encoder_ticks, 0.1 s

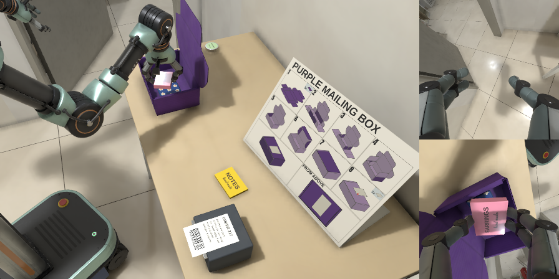R joints 25 7 94 17 -111 -124, 553 -238 923, 13 16 -98, -63 78 5, 49, tips 0 -32 145, 12 34 146, -12 33 147. L joints -13 31 126 4 -75 94, 484 384 926, 63 27 -73, -9 -91 -41, 66, tips 0 42 145, 12 -41 147, -12 -41 146. Torso joints 752. Base. Camera -3 -921 1623, 49 43 -76, 65 -76 -1
2331,2125,3123,2243,781,641,49,0,-32,145,12,34,146,-12,33,147,1900,2405,3478,2096,1199,3123,66,0,42,145,12,-41,147,-12,-41,146,752,0,0,2048

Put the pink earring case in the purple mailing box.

2403,2019,3013,2139,791,522,34,0,-15,140,12,19,143,-12,18,143,1899,2407,3478,2097,1200,3123,66,0,42,145,12,-42,146,-12,-41,146,752,0,0,2048
